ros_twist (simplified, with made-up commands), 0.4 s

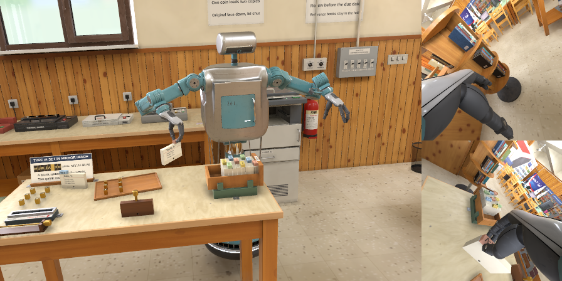R 413 -372 207, 4 -3 -100, 69 72 1, 13, tips 15 33 124, 21 60 125, 4 61 125. L 345 470 220, 0 0 -100, -85 -52 0, 96, tips 15 12 123, 21 -106 124, 4 -106 125. Base. Camera 1843 -405 631, -95 13 -30, 15 99 -5

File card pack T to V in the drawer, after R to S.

right_twist: {linear: {x: 0.116, y: 0.154, z: 0.000}, angular: {x: -0.03, y: -0.04, z: 0.67}}
right_gripper: {position: 0.000}
right_thumb: {thumb_x: 0.000, thumb_y: 0.000, thumb_z: 0.000}
right_index: {index_x: 0.000, index_y: 0.000, index_z: 0.000}
right_middle: {middle_x: 0.000, middle_y: 0.000, middle_z: 0.000}
left_twist: {linear: {x: 0.000, y: 0.000, z: 0.000}, angular: {x: 0.00, y: 0.00, z: 0.00}}
left_gripper: {position: 0.096}
left_thumb: {thumb_x: 0.000, thumb_y: 0.000, thumb_z: 0.000}
left_index: {index_x: 0.000, index_y: 0.000, index_z: 0.000}
left_middle: {middle_x: 0.000, middle_y: 0.000, middle_z: 0.000}
cmd_vel: {linear: {x: 0.000, y: 0.000}, angular: {z: 0.000}}
